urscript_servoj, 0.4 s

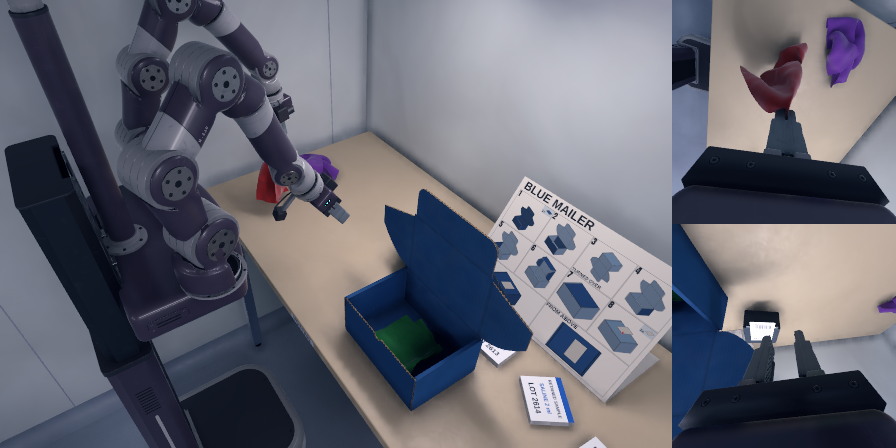R joints -18 -16 51 122 -145 13 157, 390 -113 220, 56 5 -83, -9 100 0, 30. L joints 5 16 6 121 1 29 -87, 413 218 245, 12 0 -99, 98 15 12, 2. Torso joints 805. Base. Camera -64 -870 951, 38 65 -66, 85 -53 -3
servoj([-0.3109, -0.2721, 0.8883, 2.1279, -2.5383, 0.2275, 2.7353]) # right
rq_move(172) # right
servoj([0.0861, 0.2849, 0.1047, 2.1188, 0.0159, 0.5076, -1.5198]) # left
rq_move(249) # left
set_torso([0.805])
set_base([0.000, 0.000, 0.0000])

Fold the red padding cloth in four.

servoj([-0.3112, -0.2731, 0.8885, 2.1287, -2.5384, 0.2279, 2.7356]) # right
servoj([0.0955, 0.1419, 0.0516, 2.1466, 0.0417, 0.5680, -1.6440]) # left
rq_move(247) # left
set_base([0.000, 0.000, 0.0001])
